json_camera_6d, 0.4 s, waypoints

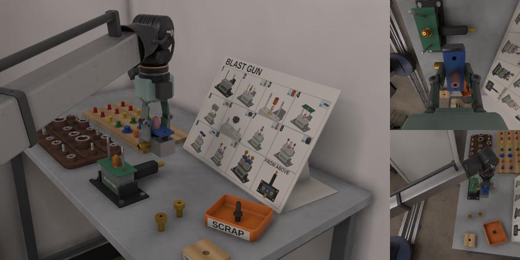R -90 5 964, -1 93 37, 78 -23 58, 40. Camera 522, 1 -93 -37
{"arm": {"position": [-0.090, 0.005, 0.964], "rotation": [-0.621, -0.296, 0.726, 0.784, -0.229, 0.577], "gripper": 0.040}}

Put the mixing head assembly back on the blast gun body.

{"arm": {"position": [-0.171, -0.040, 0.954], "rotation": [-0.620, -0.297, 0.726, 0.784, -0.228, 0.577], "gripper": 0.030}}
